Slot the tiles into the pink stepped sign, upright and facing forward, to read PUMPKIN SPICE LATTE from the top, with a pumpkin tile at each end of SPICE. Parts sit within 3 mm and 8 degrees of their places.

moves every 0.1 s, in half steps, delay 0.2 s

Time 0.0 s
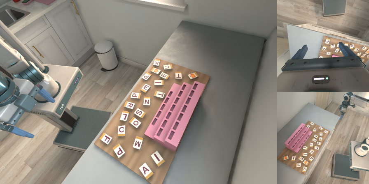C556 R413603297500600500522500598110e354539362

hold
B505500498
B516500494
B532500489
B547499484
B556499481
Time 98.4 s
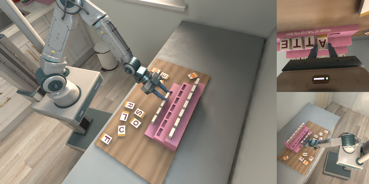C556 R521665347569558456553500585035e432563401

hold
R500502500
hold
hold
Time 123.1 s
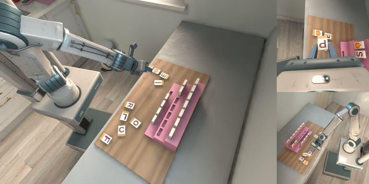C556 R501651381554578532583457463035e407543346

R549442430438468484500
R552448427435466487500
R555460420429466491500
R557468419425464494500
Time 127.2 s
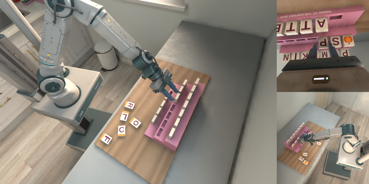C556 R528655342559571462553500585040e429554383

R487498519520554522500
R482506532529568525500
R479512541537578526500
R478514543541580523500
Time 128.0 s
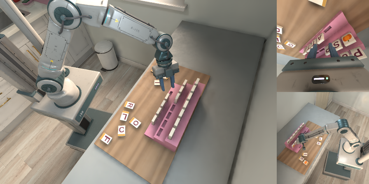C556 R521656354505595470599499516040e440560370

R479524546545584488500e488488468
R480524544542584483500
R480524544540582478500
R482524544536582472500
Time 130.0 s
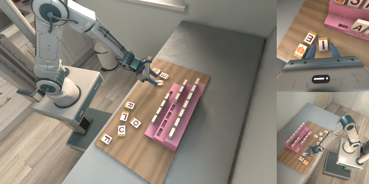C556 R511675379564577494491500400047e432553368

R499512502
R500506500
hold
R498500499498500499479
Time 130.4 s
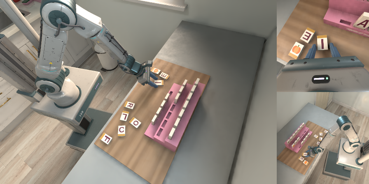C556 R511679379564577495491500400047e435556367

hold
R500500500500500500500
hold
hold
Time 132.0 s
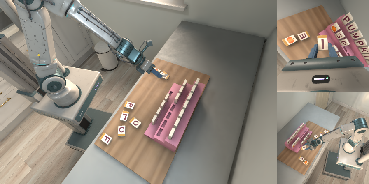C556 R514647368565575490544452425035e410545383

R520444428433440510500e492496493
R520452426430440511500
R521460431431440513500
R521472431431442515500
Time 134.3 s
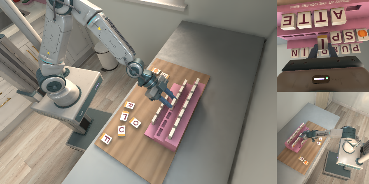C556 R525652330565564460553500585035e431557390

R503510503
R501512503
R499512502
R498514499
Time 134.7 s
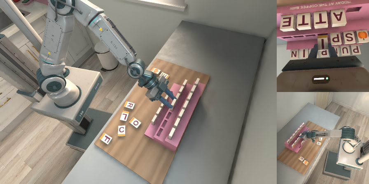C556 R525654330565564459553501585035e432559391

R498512499
R498516499
R500512500
hold
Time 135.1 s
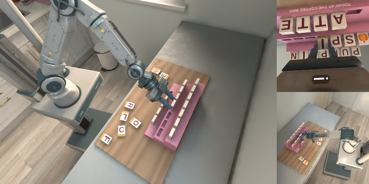C556 R525657330565564459553501585035e434560392

hold
R498502499500500500510
R498502499500500500505
R500500500
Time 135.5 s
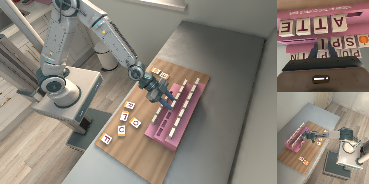C556 R525658330565564459553501585035e434560392

hold
hold
R496496501
R488490504
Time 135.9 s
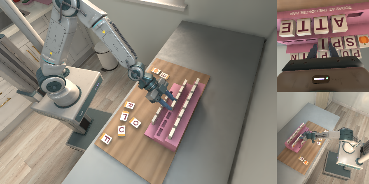C556 R525658330565564459553501585040e434560392

R482484508
R478480513
R473482509491492512500
R464488504478478532500
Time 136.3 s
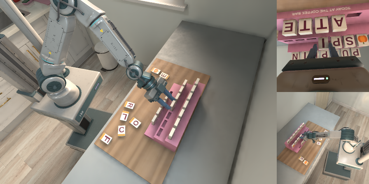C556 R523656331565564459553501585040e430558393

R450498492468464548500
R433508484462454557507
R420514473464450559500
R417516470466448560500
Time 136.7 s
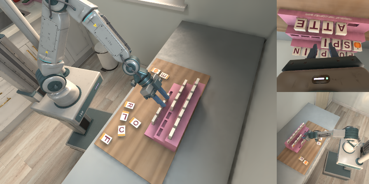C556 R514654332556572459534525591040e424553389

R413520469468448559500
R413522469471446557500
R412524468473444556500
R412524466475444557500
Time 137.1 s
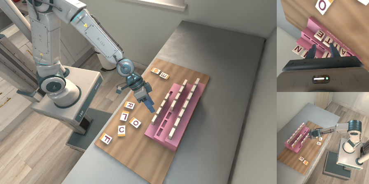C556 R497658326538582458483551585047e418547379

R414526467477442558500
R418528468480442556500
R420530469481440557500
R424530470483440558500
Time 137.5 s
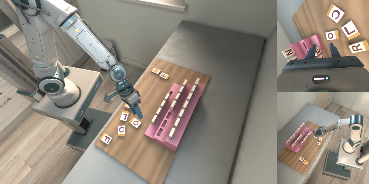C556 R479663319522587456433546558047e415545370

R433528474487442555500
R446526478489448549500
R462522486492458540500
R479518493494468530500
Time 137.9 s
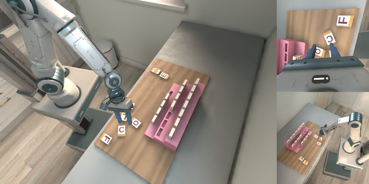C556 R465669314507588453404518520047e417545367

R491510497496480518500
hold
hold
hold
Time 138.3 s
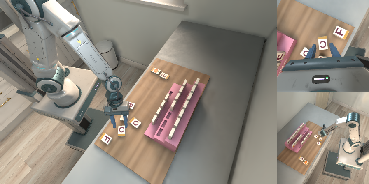C556 R461672312500586450400500499047e420547366

R502502501
R502518501
R502532501502500501500
R500536500
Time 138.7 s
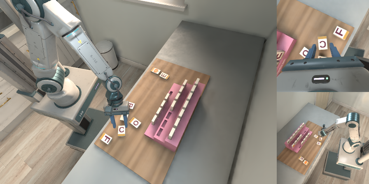C556 R461673312501586450400500499047e421547367

R500526500
R497514501
hold
hold
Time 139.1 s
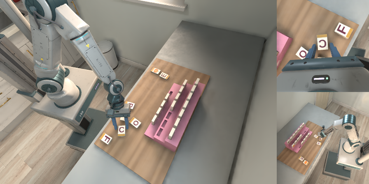C556 R461679313500587450400500499047e427551368

R500500500500500500479
hold
hold
hold
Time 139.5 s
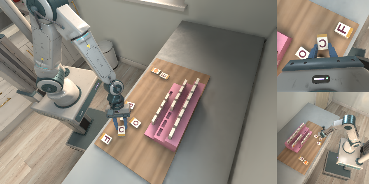C556 R461679313500587450400500499035e427551368

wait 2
R501478498501502496500
R504456499505508491500
R516442502513524475500
R533442503523540459500
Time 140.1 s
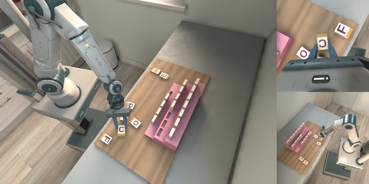C556 R461675313501587451400502502035e422548366

R553444506529552449500
R567446509533556444500
R579448512534558442500
R585452512534558442500
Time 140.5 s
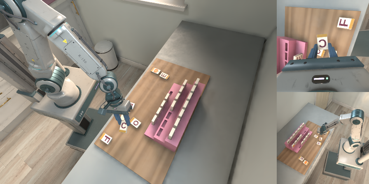C556 R471663314517592465412531537035e409542360

R588456510534558442500
R590460511534556442500
R589464513532556441500
R589468513532558441500
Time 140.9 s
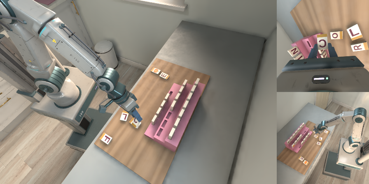C556 R488654316542587474452546575035e407542358

R588476515534558440500
R584480514534558442500
R577488511531556443500
R570496513530552447500
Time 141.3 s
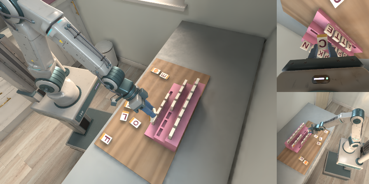C556 R506648318564571470506535594035e413544361

R552506508525546454500
R537512505522538463500
R520514503514526473500
R510514502511518483500
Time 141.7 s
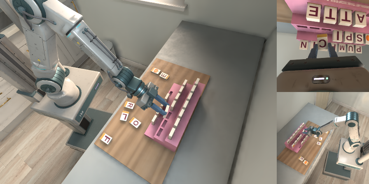C556 R518649319573555458544509589035e423548365

R504510501506510489500
R502506501503506492500
hold
hold
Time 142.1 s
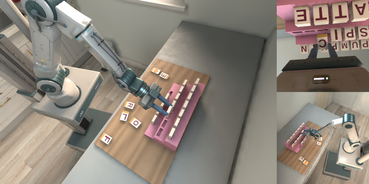C556 R519651320574550454553500585035e427551366

hold
hold
R500506500
R499510502
R501512503501500503500
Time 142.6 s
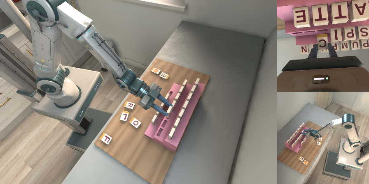C556 R519651320574549454553500585035e428551366

R501512503
R501512503
R499512502
R500512500
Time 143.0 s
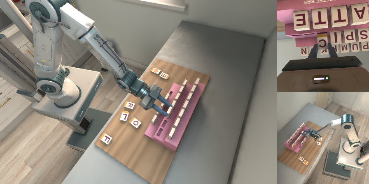C556 R519654320573550454553500585035e429552366

R501512498
R498514499500500500500
R498512499
R498508499
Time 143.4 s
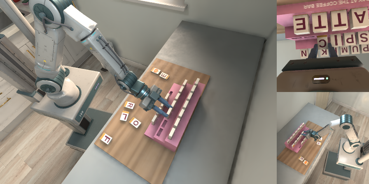C556 R519656320573550454553500585035e431553365

hold
hold
R500502500500500500510
R499502497500500500505
hold
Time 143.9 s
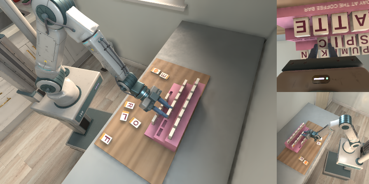C556 R519657320574550454553500585035e432554365

hold
R497496501
R490492505
R484488509
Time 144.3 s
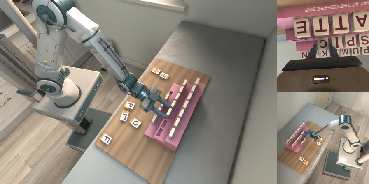C556 R519658320574550454553500585040e432554365

R478484513
R479486518495490507500
R483490528484468520500
R492498540476450532500
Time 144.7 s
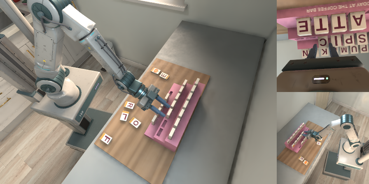C556 R516655322574550454553500585040e427551366

R495504554467438537500
R500508566463432538507
R501510573461430537500
R504512576459432536500
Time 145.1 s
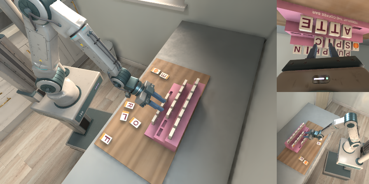C556 R514655331575559471517525595040e422548365

R506514579457432536500
R507516581456432533500
R507516581455432530500
R507518581453434530500
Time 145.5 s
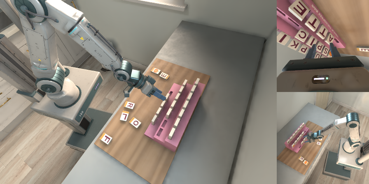C556 R515658347568572487463549579047e421547368

R507518581452434527500
R509520582452434527500
R509520580450434527500
R509520580449434524500
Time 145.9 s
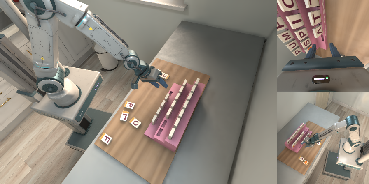C556 R517661363557582491424556533047e424549375

R507520579447436523500
R507520575447436523500
R508522571446436521500
R509522563446440519500
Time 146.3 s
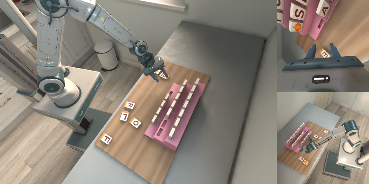C556 R519665380547587483413542475047e428554385

R507522551449446518500
R505518538457454514500e512528549
R503514520466466511500
R500508511476478506500
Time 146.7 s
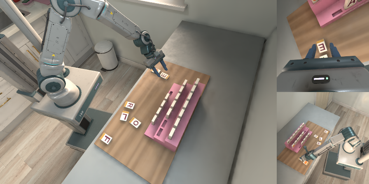C556 R520670392544585470429513431047e432560395

hold
hold
hold
hold
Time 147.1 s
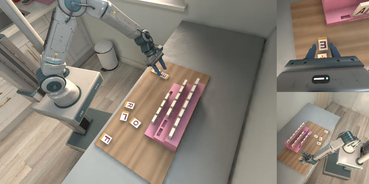C556 R521672394545582465439500421047e433562398

R500518500500498500500
R498536499500496500500
R498540499
R500526500
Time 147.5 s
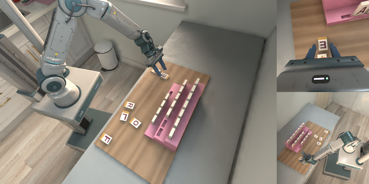C556 R520675393545582465440500420047e434564399

R501512498
hold
R500500500
R500500500501500498479
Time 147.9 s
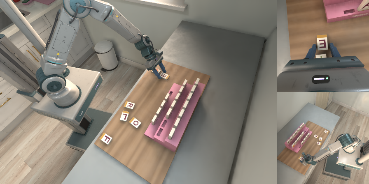C556 R520679393545582465440500420047e435566401

hold
R500500500500500500500
hold
hold
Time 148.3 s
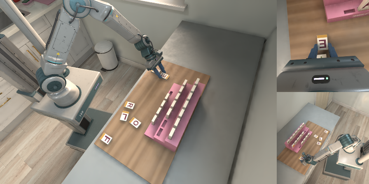C556 R520679393546582466440500420035e435566401

hold
R498474499502502501500
R499446497507506498500
R498414487517520495500
R496398475528534493500
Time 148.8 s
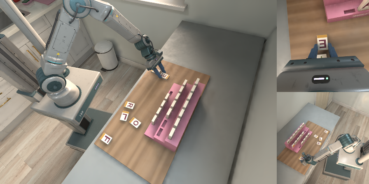C556 R521676394546582466439501421035e433563398

R496386458538548488500
R495386443545556487500
R494396430549560484500
R493408421549562484500
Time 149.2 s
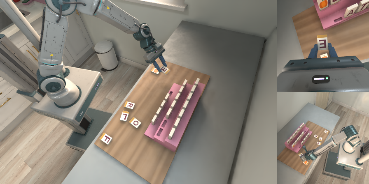C556 R520655388543586472422521441035e424551384

R491420414547566481500
R493428408548568479500
R492440404547568477500
R491450401547568477500
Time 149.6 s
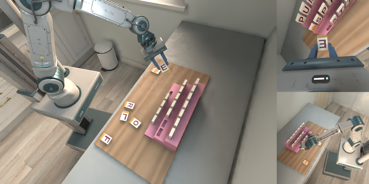C556 R518636371545588482411544492035e413544372

R490458403546568474500
R491468401544570473500
R493478402543570471500
R493488402543570469500
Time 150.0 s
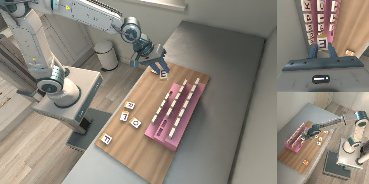C556 R516626351553584487430552548035e404541365

R493500402542570466500
R492510404540570466500
R492528410538570465500
R493546414539570463500
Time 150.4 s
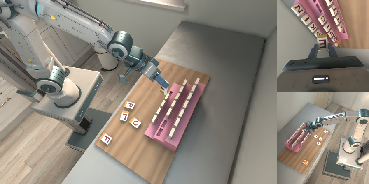C556 R515625331564575482476542588035e402540362

R495566426534566464500
R495580437529560466500e560520481
R496584458523548472500
R497578473516536480500
